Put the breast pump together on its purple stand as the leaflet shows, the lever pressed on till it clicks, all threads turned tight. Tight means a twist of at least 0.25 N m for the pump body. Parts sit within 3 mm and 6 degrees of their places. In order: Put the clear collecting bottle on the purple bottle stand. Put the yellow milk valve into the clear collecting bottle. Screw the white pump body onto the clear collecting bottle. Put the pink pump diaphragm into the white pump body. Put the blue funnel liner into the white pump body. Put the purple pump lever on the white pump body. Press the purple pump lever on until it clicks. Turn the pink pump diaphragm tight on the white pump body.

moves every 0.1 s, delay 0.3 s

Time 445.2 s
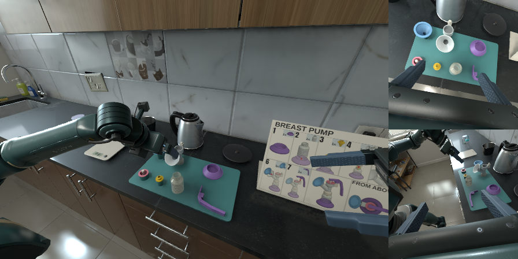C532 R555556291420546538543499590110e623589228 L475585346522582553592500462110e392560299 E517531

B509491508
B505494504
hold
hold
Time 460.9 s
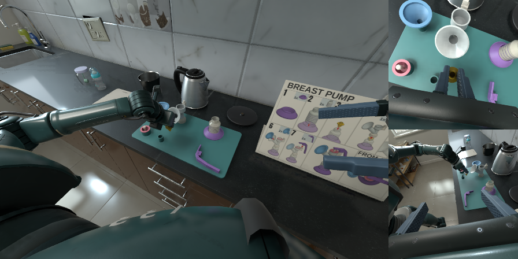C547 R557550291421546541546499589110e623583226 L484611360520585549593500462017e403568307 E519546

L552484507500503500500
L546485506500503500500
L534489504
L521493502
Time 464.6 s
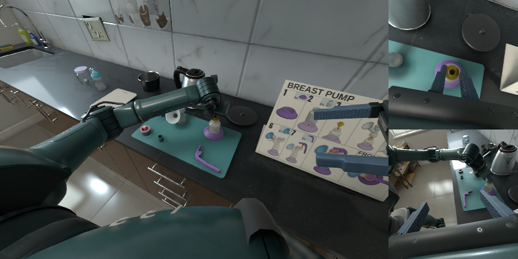C547 R556553293422545543547499588106e622584226 L526607367524584549590500456027e441573322 E519546

R489539538503507505500 L483496509501530518500
R489539538504506505496 L483499511500533518505
R489540538504506505500 L482501512500534517500
R489540538503507504496 L482501512500534517504
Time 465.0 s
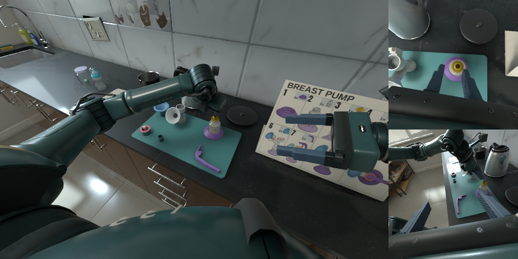C547 R551569309423537551555498584098e612596225 L520600367522587543571516432036e436565324 E519546

R490540538503507504500 L482500512501535517500
R490539538504507504496e469519507 L483500512500535517505
R490539538504507505500 L482500512500535516500
R489540538503506505496 L482500512500535514504
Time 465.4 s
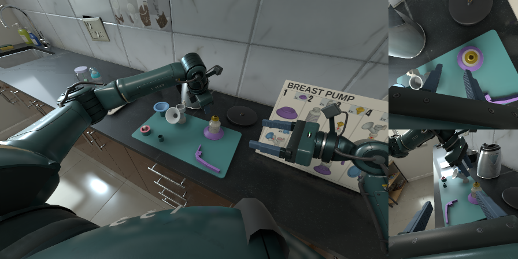C547 R547584322425531558561498579090e604603226 L513600371520592534532527409045e434561325 E519546

R490540538503506505500 L482500512499536513500
R490538538504507505497 L482500512499536512505
R491536535503507504500 L482500512498537511500
R492532530503506504500 L482500512498537511504
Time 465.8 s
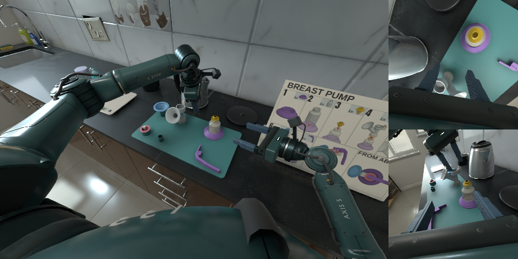C547 R543600338428523566567499574082e592609230 L506600376515596525478527406054e433556326 E519546

R495523522502504503500 L482499511497537510500
R497514514 L482500511497537510505
R499506507501501500500 L482500512497538509500
L483499512497537508503
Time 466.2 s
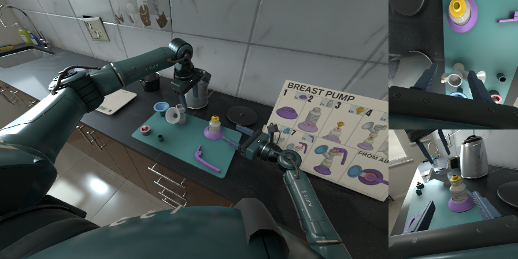C547 R538615352433514572573500568079e578612237 L497600382509599513426516435063e435551327 E519546

R501500501500501500500 L484500510496534507500
L487499509496530505500
L490500507497522503500
L493500504499513502500
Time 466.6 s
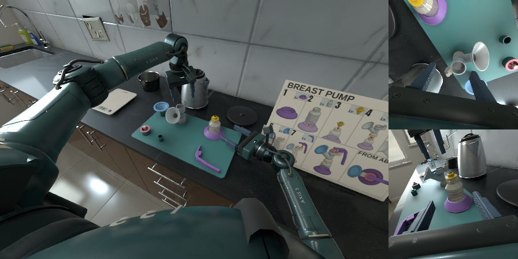C547 R538617354433514573574500568079e577612239 L491599386504600505403505475071e438549328 E519546

L497500502500506501500
L499500501500502501500
L500500500
hold
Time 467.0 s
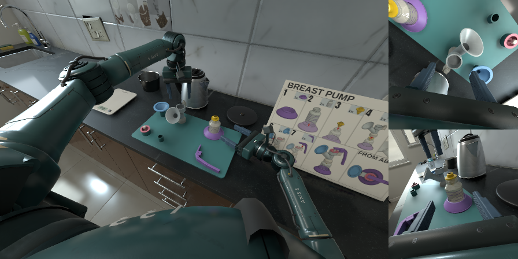C547 R538617354433514573574500567079e577612239 L487599389501600500400501503071e441547329 E519546

R499500500 L500500500
R496502504 L500504500
R492505509500500500497 L500510500
R487508516 L500519500
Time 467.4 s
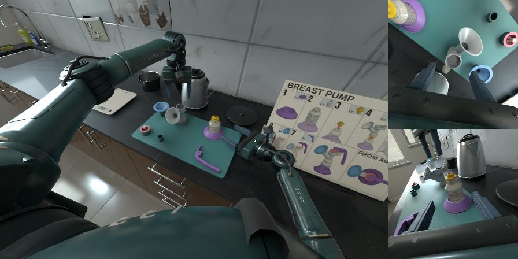C547 R538617354433514573574500567079e577612239 L487599389500600500400500503071e442547329 E519546

R482511521 L500526501
R481509521 L500527500
R483507518 L500523500
R486504516 L500519500
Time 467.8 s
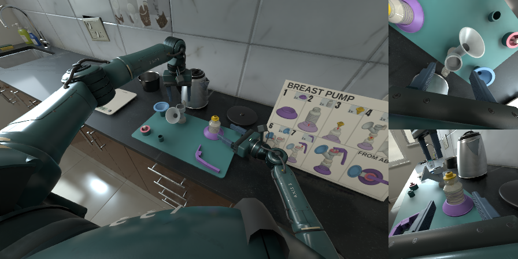C547 R533620360433514573574500567076e573611245 L487606389500600500400500503071e442550328 E519546

R486503516 L500517500
R488503513 L500515500
R491502510 L499511500
R495501506 L500506500
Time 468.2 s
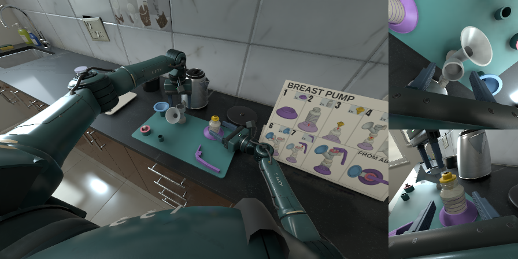C547 R527622366433514573574500567076e569609250 L487614389500600500400500503071e443553328 E519546

hold
hold
R500500499500500500460 L500500500500499500460
R500500499500500500460 L499500500500499500460
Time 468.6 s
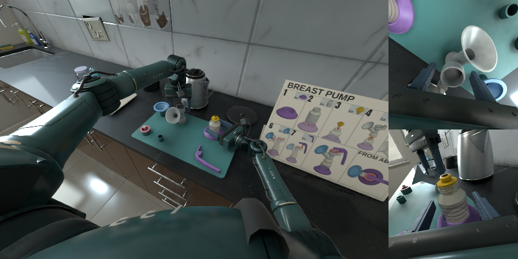C547 R524622370433514573574500567076e565606255 L487618389500600500400500503071e443555328 E519546

R500500500500500500460 L500500500500500500460
R500500500500500500460
R500500500500500501460 L500500500
R500500500500500501490 L500500500500500500460
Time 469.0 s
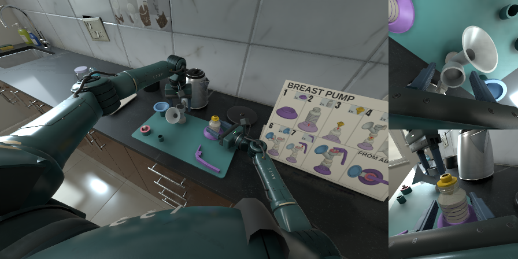C547 R524622370433514573574500567061e565607255 L487618389500600500400500502071e443555328 E519546

R500500500500500500490 L500500500500500500460
R500500500500500500490 L500500500500500500460
R500500500500500500490 L500500500500500500490
L500500500500500500490
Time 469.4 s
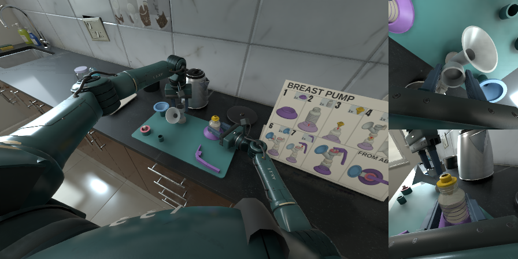C547 R524622370433513573574500567047e565607255 L487618389500600500400500503044e443555328 E519546

L500500500500500500490
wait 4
L500493500
L500486500500499500500
L500478500500494499500
L501474499499486499500
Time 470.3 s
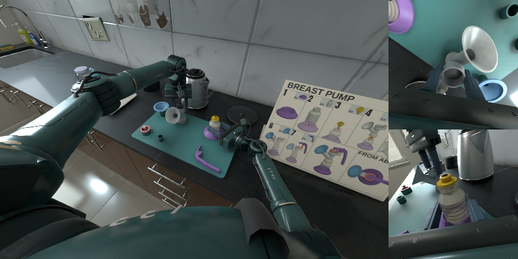C547 R524622370433513573574500567046e565607255 L487618388500600500400500503043e443555328 E519546

L503473498499475500500
L505476497499466500500
L506478497500462500500
L505478497499461499500
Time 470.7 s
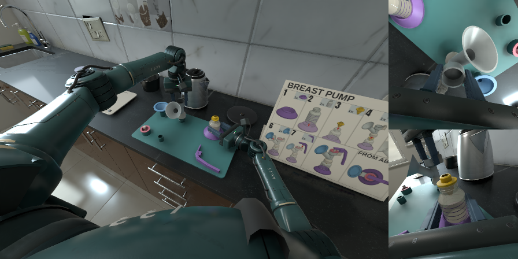C547 R524622370433513573574500567046e565607255 L488607388500600500401500483043e442551328 E519546

L505478497499460499500
L506478497499460499500
L507479497499460500500
L508481496499460500500
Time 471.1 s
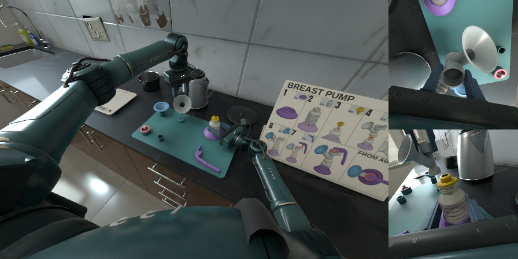C547 R524622370433513573574500567046e565607255 L490598387500600500426500433043e442547329 E519546

L510486495500460500500
L513489493500461499500
L516494492499461499500
L519497491499460499500
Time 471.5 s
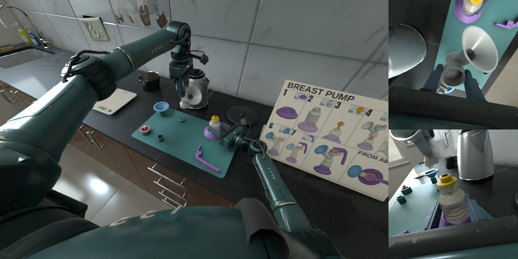C547 R524622370433513573574500567046e565607255 L493590386500600500474500403043e444544329 E519546

L520500490499460500500
L520500489499460500500
L520500490499460499500
L520500490500460499500
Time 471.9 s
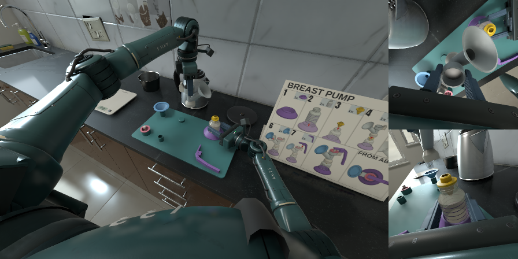C547 R524622370433513573574500567046e565607255 L499589382500600500523500403043e447544329 E519546

L521500490500460499500
L521500490499460500500e515505499
L520500490499460500500
L520500490499460499500
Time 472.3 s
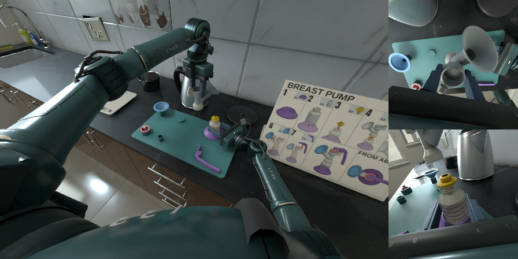C547 R524622370433513573574500567046e565607255 L509589378500600500577500436043e452545329 E519546

L520500490499460499500
L520500490499460499500
L520500490499460500500
L520500490499461500500
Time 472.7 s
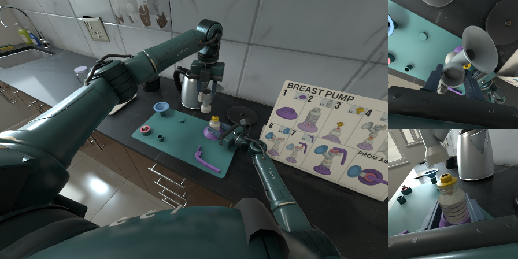C547 R524623370433513573574500567046e565607255 L517589373501600500599499488043e458547329 E519546

L519500491499463500500
L516500492500468500500
L512499494500477500500
L507500496500485499500
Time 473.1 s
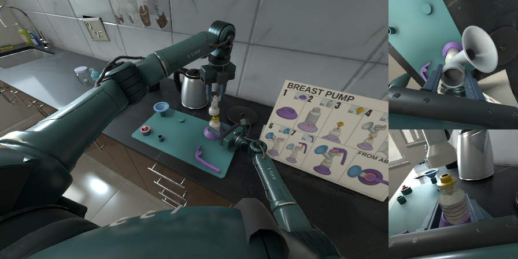C547 R524623370433513573574500567046e565607255 L525589370500600500593500537043e463547328 E519546

hold
L501500500500498500500
hold
hold
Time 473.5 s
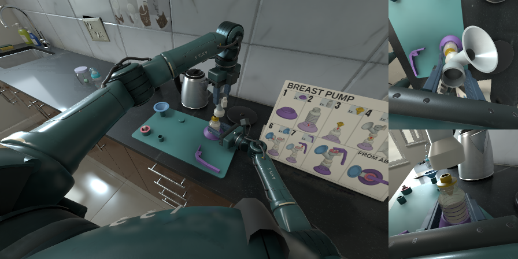C547 R524623370433513573574500567046e565607255 L529589367500600500578500563043e467548327 E519546

L494502500499500500500
L490505500
L490510500498499500500
L495513500
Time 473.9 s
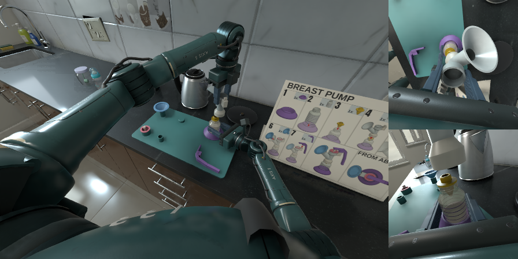C547 R524623370433513573574500567046e565607255 L529589367500600500577500563043e467548327 E519546

L498512500
L500509500
L500507500
L500507500
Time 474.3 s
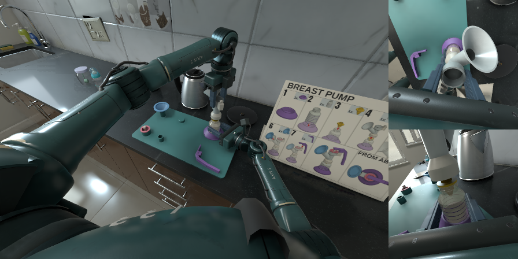C547 R524623370433513573574500567046e565607255 L526593367500600498577501564043e464550328 E519546

L500508500
L500509500
L500506500
hold
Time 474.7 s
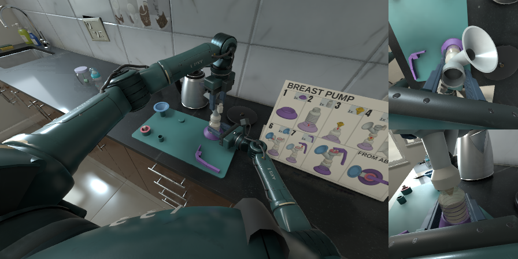C547 R524623370433513573574500567046e565607255 L526597367500600498577501564043e464552327 E519546

hold
L500503500501512500500
L500503500501525500500
L500503500501537500500
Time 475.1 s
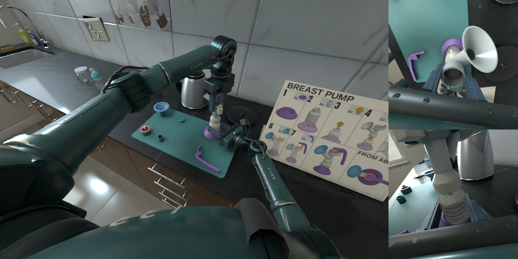C547 R524623370433514573574499567046e565607255 L526598367500600498577502564043e464552327 E519546

L500503500501545500500
L500503500501550500500
L500502501501551500500
L500502501501551500500
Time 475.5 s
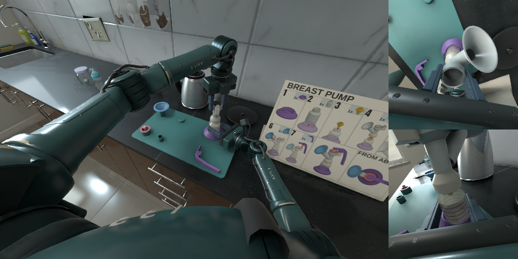C547 R524623370433513573574499567046e565607255 L526598367499600498598502522043e464551328 E519546

L500502500502551500500
L500502500502551500500
L500502500502551500500
L500502501501550500500
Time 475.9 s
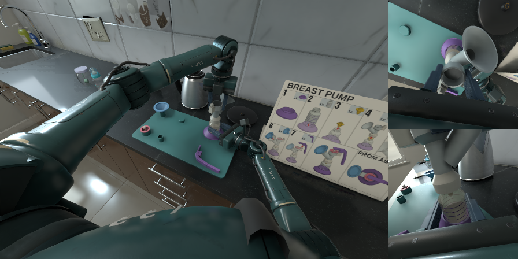C547 R524623370433513573574499567046e565607255 L526598367498600499588501452043e464550328 E519546

L500502501501550500500
L500502501502551500500
L500501500502551500500e496502501
L500501501502551500500
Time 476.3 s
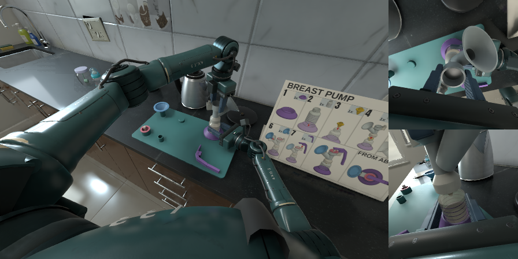C547 R524623370433513573574499567046e565607255 L526598367498600500543501410043e463549328 E519546

L500501501502551500500
L500501501502551499500
L500501501502550499500
L501501501502550499500
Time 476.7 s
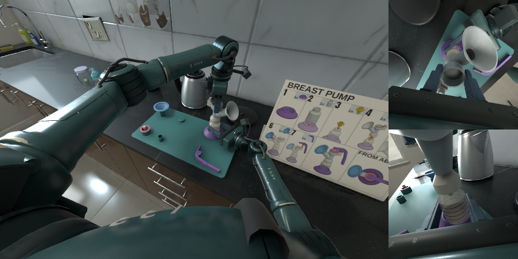C547 R524622370433513573574499567046e565607255 L526598367498600501472500404043e462548328 E519546

L501501501502550500500
L501501501502550499500
L501501500501550499500
L501500500501550499500
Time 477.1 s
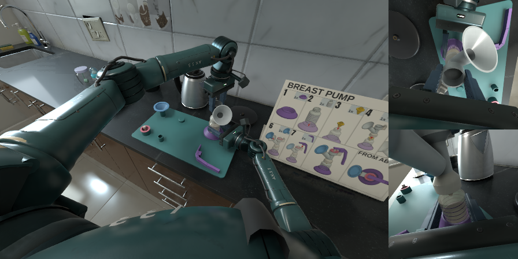C547 R524622370434514573574498567046e565607255 L526598367499600501416500446043e461547328 E519546

L501500500501550499500
L500500500501549499500
L500500500501546499500
L501500500501535499500
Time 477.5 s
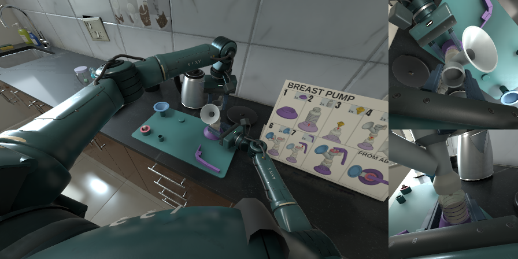C547 R524622370434514574574499567046e565607255 L526598367500600501401500515043e461546328 E519546

R500500500499500501513 L501500500500523499500
L501500500500511499500
hold
hold
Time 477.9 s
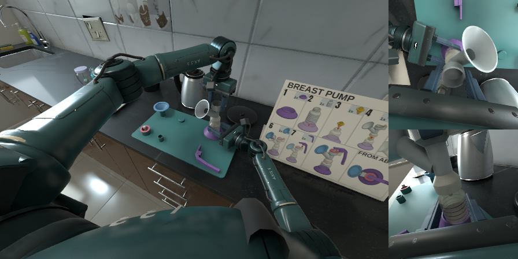C547 R524622370434514573574499567046e566607255 L526598367501600500425500566043e460546328 E519546

L500500501500498499500
L500499500500488499500
L500499500500476499500
L500499500499463499500
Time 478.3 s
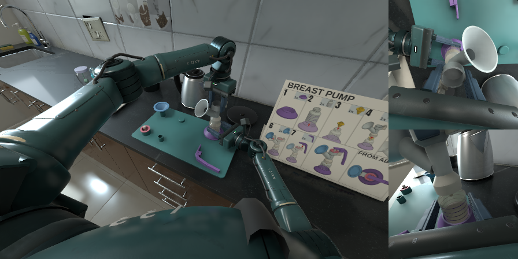C547 R524622370433514573574500567059e566607255 L526598367502600500429501570043e460546329 E519546

L500499500499454499500
L500499500499450499500
L501500500499450499500
L501500500499450499500
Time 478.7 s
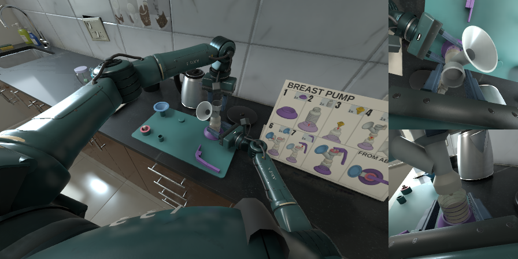C547 R524622370433514573574500567059e566607255 L526598367502600501407502537043e460546329 E519546

L501500500499450500500
L500500500499450500500e503505499
L500500500499449499500
L500500500500449499500
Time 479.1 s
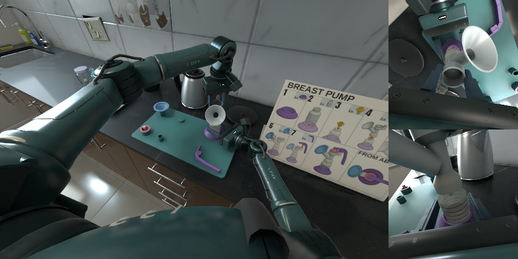C547 R524622370433514573574500567059e566607255 L526598367501600502406502467043e460546328 E519546

L500499500500450500500
L500499500499450500500
L500500501499449499500
L500500500500449499500
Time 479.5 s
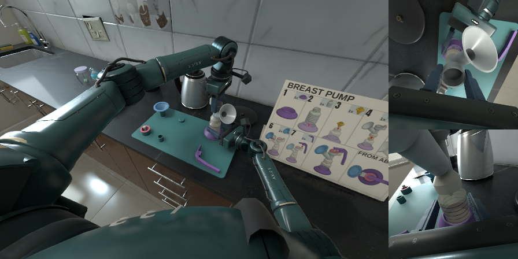C547 R524622370433514573574500567059e566607255 L526598367500600502451502413043e461548328 E519546

L500500500500450500500
L500500500499450500500
L499500500499449499500
L499500500499449499500
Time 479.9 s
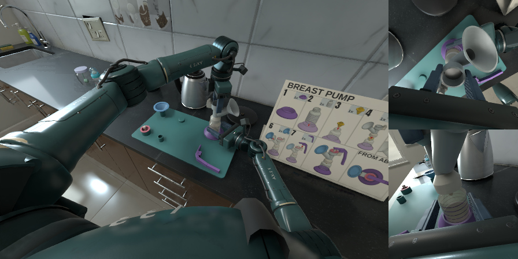C547 R524622370433514573574500567059e566607255 L526598367499600502522502402043e462549328 E519546

L499500500499450500500
L500500500499450500500
L500500500499449500500
L500500500499449500500
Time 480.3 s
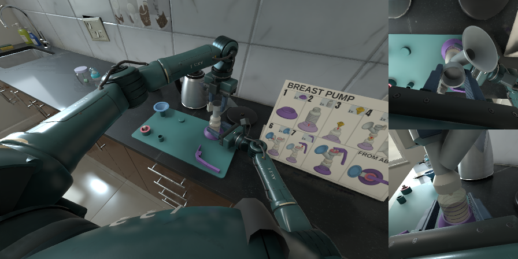C547 R524622370433514573574500567059e566607255 L526598367499600500581501441043e463549328 E519546

L500500500499449500500
L500499500499450500500e501507498
L500499500499450500500
L500500500499450500500
